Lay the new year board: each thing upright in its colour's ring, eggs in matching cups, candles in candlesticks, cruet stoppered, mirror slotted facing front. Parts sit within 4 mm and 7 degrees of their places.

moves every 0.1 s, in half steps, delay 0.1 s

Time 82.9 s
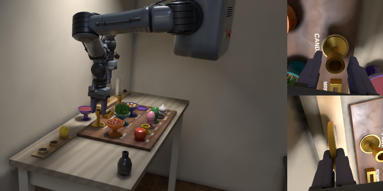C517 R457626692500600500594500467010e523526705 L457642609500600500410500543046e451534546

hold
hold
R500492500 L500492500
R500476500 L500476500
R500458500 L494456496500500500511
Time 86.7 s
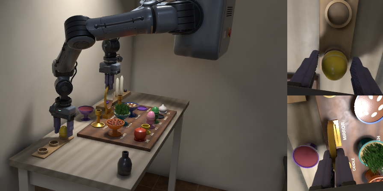C517 R465620641500600500596500471010e509520690 L423655572500600500410500543057e450537522

R500518500
R500516500
R500510500500498500500
hold
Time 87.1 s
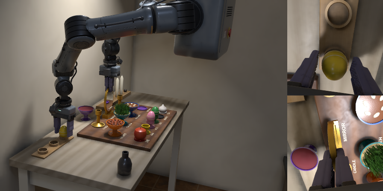C517 R465623641500600500596500471010e509522690 L423655572500600500410500543057e450537522

hold
R500502500500500500522 L500500500500500500495
hold
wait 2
L500500500500500500495
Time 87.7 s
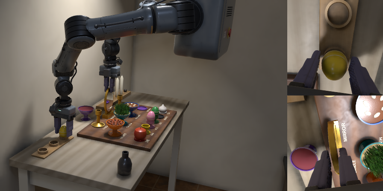C517 R465623641500600500596500471031e509522690 L423655572500600500410500543052e450537522

hold
L500500500500500500495
hold
L500500500500500500495
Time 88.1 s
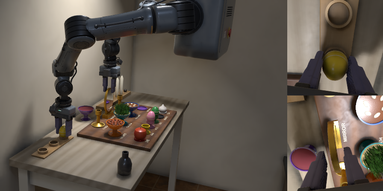C517 R465623641500600500596500471032e509522690 L423655572500600500410500543042e450537522

hold
L500500500500500500495
hold
R500490500 L500490500
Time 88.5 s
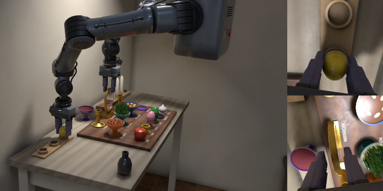C517 R465623641500600500596500471032e509522690 L423655572500600500410500543041e450537522

R500474500 L500474500
R500458506500500500506 L507458502
R501444515 L521444505
R502452540e522462530 L546444511
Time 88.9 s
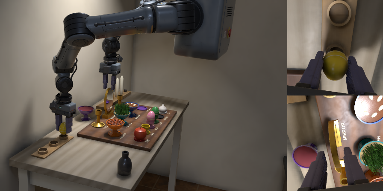C517 R465616642500600500596500471032e511517692 L425648572500600500410500543041e449532519

R504482575 L571454519
R506506598 L589462523
R507512602 L594464523
R505510600 L592464524e496486508
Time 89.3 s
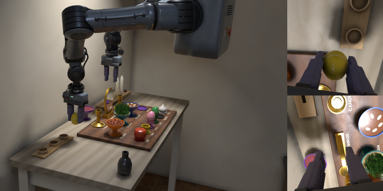C517 R466613659500600500596500471038e519514702 L441638577499600500410499543041e449528515

R503510603500502500500e541494538 L594468525
R505510602 L596474525
R505510600 L596482525
R507512602 L601494525
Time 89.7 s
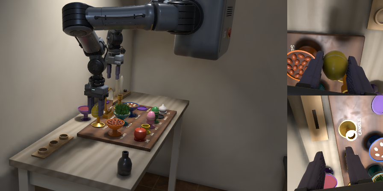C517 R467615681500600500595500470038e528514710 L462631582500600500410499543041e448527521

R505510602 L601504525
R505510602 L599510526e500522564
R505510600 L598510524
R504510599e511500507 L598512524
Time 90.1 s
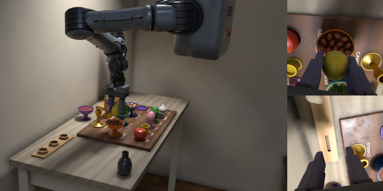C517 R468618704500600500595500470038e534516714 L484632588500600500410500543041e449532535

R504510594500502500500 L599516526
R503508578 L594520525
R505506554 L589522523e529516598
R502504529503500501500 L570524517e527510582
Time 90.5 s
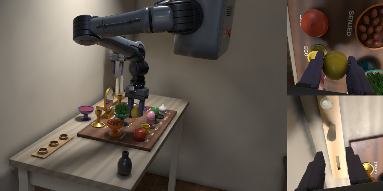C517 R469620723500600499595499469038e535517714 L506636593500600500410500543041e454539554

R500500513 L538526510e519518540
L515522501e508516510
R497500499
L500502500
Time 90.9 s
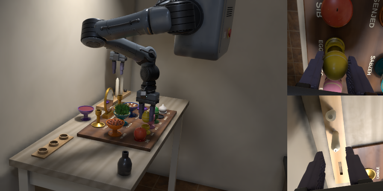C517 R470620725500600500595500469038e535517715 L513641595500600500410500543041e456541560

hold
hold
R501516497 L500512500
R501534497 L500524500
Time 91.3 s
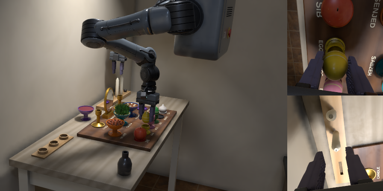C517 R469621725500600500595500469038e535518715 L513642595500600500410500543041e457542560

R501550497 L502526499
R499558498 L500520500
R500562500 L500512500
R501560502
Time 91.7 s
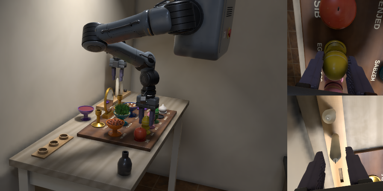C517 R470634725500600500595500469038e532525713 L514646595500600500410500543041e457545559

R500546500 L500500500
R500530500
R500516500
hold
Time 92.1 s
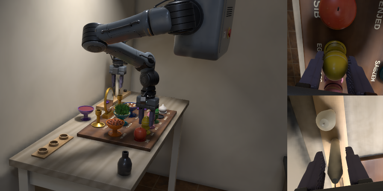C517 R470641725500600500595500469038e530530711 L514646595500600500410500543041e457545559

hold
hold
R500500500500500500495 L500500500500500500516
hold
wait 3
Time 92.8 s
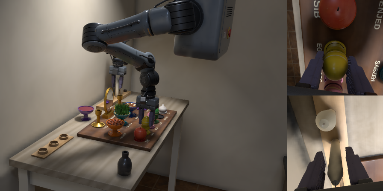C517 R470641725500600500595500469033e530530711 L514646595500600500410500543048e457545559

R500500500500500500495
hold
R500498500500500500495
hold
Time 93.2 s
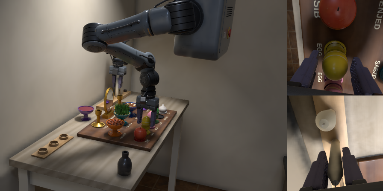C517 R470641725500600500595500469023e530530711 L514646595500600500410500543057e457545559

R500500500500500500495
hold
R500500500500500500495
hold
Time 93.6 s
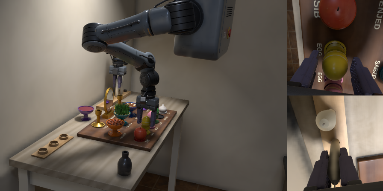C517 R470641725500600500595500469019e530530711 L514646595500600500410500543057e457545559

hold
R500492500 L500492500
R500478500 L500476500
R498458501e505468509 L498460501
R497440499 L498452501
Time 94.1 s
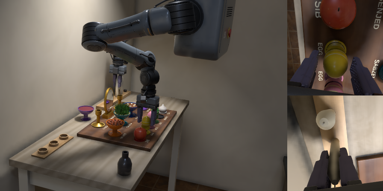C517 R470638725500600500595500469019e531526712 L514643595500600500410500543057e457542559

R489436483 L493454486500500500495
R472442453 L481462460
R458454426 L467474433
R454470415 L457490418e472474410
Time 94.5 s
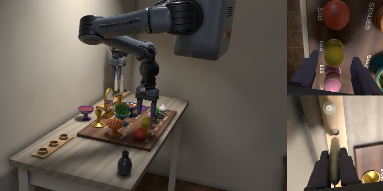C517 R465624718499600500595501469019e530519711 L511633589500600500410500543057e452536551

R459480411 L455500410
R460484408e459490468 L456500408500500500495
R464484407e460488466 L460502408
R468486405 L464504407500500500495e515504348
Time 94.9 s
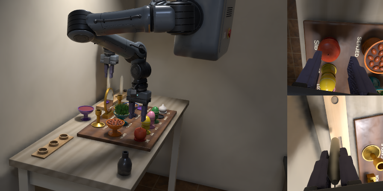C517 R456620698500600500595500469019e521517704 L501633569500600500410500543047e448531524

R474486405 L466504406e535516328
R477486402 L468504401e558510326
R480488403 L471504402e576498334
R484490402 L475504401e593488347
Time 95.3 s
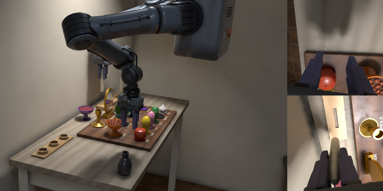C517 R450616676500600500595500469019e514517696 L494634548500600500410500543042e460533486

R491494399 L482506398e606478359
R495498398 L493506398
R500500400 L505506402
R504500401 L516508409
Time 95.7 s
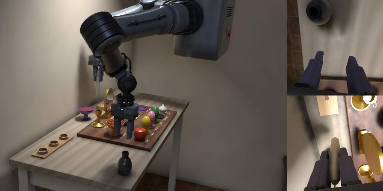C517 R448616654500600500595500469019e507518686 L491635526500600500410500543042e485527459

R508498399 L520508425
R513496400e475490448 L514504446
R516492405e476476445 L508502469
R521488405
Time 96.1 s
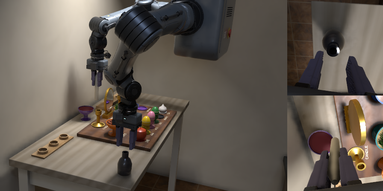C517 R451615632500600501595500469019e501516674 L494636511500600500410500543042e503523449

R523490406
R523490411e483490449 L500500500
R517498430e487482452
R510512462e492494467
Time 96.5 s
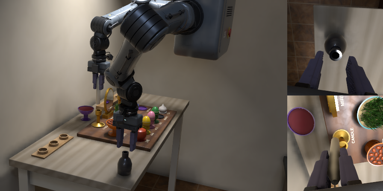C517 R456613612500600500595501469019e498514663 L494636511500600500410500543042e503523449

R505516485
hold
hold
R498500501
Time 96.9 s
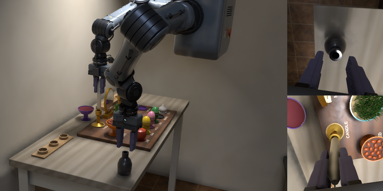C517 R457615608500600500595500469019e497515661 L494636511500600500410500543042e503523449

hold
R500506500 L500510500
R498518501 L499528498
R498526501 L497536497
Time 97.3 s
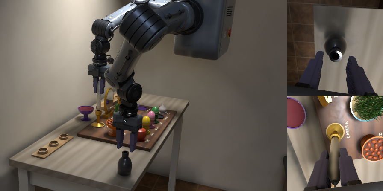C517 R456617608500600500595500469019e497516661 L494639511500600500410500543042e501523450

R499530498 L497536499
R499528498 L500526500
R500524500 L500510500
R500516500
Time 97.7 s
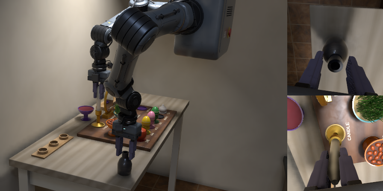C517 R456623608500600500595500469019e497520660 L494644510500600500410500543042e497525452

L500500500
R500504500
hold
hold
R500504500500500500519 L502500499500500500495
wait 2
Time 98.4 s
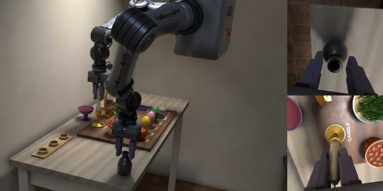C517 R456623608500600500595500469019e497521659 L494644510500600500410500543042e497525452

hold
hold
L498500501500500500495
hold
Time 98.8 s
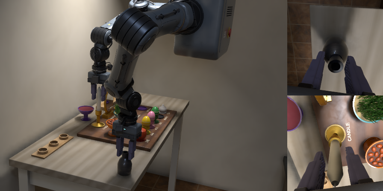C517 R456624608500600500595500469038e497521659 L494644510500600500410500543032e497525452

L500500500500500500495
hold
L500500500500500500495
hold
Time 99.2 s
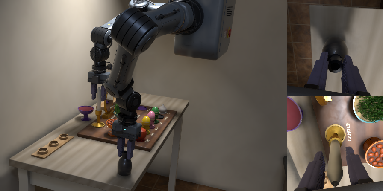C517 R456624608500600500595500469038e497521660 L494644510500600500410500543023e497525452

L500500500500500500495
hold
hold
R500492500 L500490500
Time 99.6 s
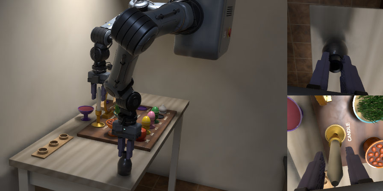C517 R456624608500600500595500469038e497521660 L494644510500600500410500543023e497525452

R500476500 L497474499
R500460500 L487454494
R500450500 L474438486
R500442500 L470440483
